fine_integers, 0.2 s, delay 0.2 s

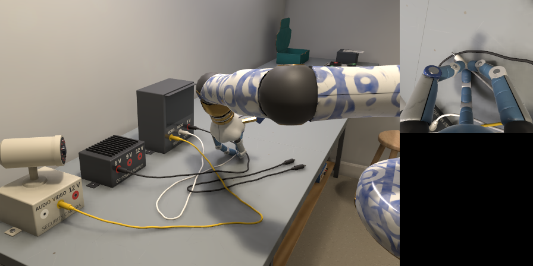R 563 -155 18, -5 -56 -83, 8 83 -56, 6, tips 0 -11 146, 10 5 147, -9 5 147. Base. Camera 187 771 455, 44 -82 -36, -88 -47 1
56344,-15455,1756,-1365,-29820,9095,572,0,-1128,14630,960,533,14692,-890,523,14705,0,0,0

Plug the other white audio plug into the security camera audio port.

56347,-15451,1733,-1360,-29824,9101,0,0,-410,14401,-78,-55,14256,185,-59,14273,-5,3,1
